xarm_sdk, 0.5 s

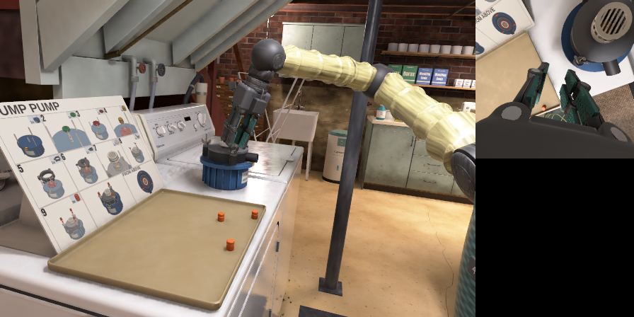R 626 -415 178, 31 -8 -95, -75 -63 -19, 32. Camera 539 472 342, 8 -97 -24, -99 -10 7
arm.set_servo_cartesian([625.5, -414.6, 177.6, -168.7, -14.7, -53.1])
arm.set_gripper_position(246)

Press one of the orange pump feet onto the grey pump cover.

arm.set_servo_cartesian([635.4, -299.4, 114.1, -174.7, -28.8, -24.4])
